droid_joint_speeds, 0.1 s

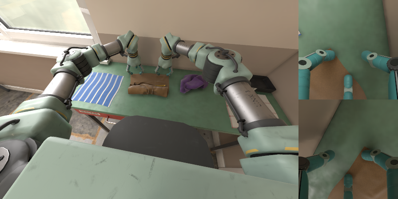R joints 88 -2 -102 44 -117 83 20, 676 10 760, 24 1 -97, -97 -7 -24, 57, tips 0 -36 147, 31 18 146, -31 18 146. L joints 80 28 -82 70 -140 100 22, 653 209 759, 20 4 -98, 96 19 20, 56, tips 0 36 146, 31 -18 146, -31 -18 146. Torso joints 225. Base. Head 10 56. Camera 96 13 1249, 55 10 -83, 17 -99 0

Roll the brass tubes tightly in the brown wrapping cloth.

[-0.01, 0.01, -0.01, 0.07, -0.02, -0.01, 0.07, 0.67, 0.000, 0.000, 0.000, 0.000, 0.000, 0.000, 0.000, 0.000, 0.000, 0.00, -0.05, 0.00, -0.03, -0.01, 0.00, 0.02, 0.67, 0.000, 0.000, 0.000, 0.000, 0.000, 0.000, 0.000, 0.000, 0.000, 0.000, 0.000, 0.000, 0.00, 0.00, 0.00]
